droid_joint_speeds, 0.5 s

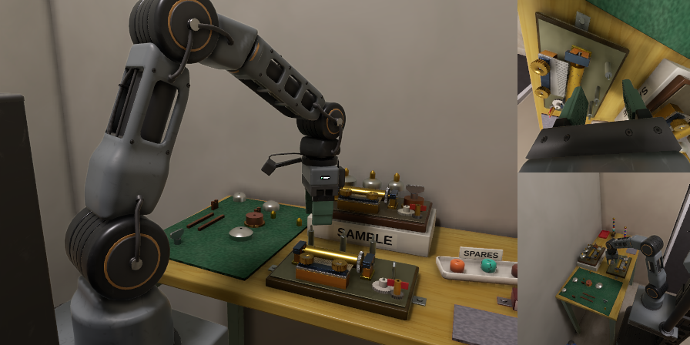R joints 23 13 110 0 57 35, 436 -161 969, 0 -1 -100, 85 53 -1, 56. Torso joints 450. Base. Camera -324 -426 1261, 86 45 -25, 46 -89 -1

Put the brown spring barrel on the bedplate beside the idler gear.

[-0.54, 0.17, -0.23, -0.01, 0.06, -0.07, 0.40, 0.000, 0.000, 0.000, 0.000]
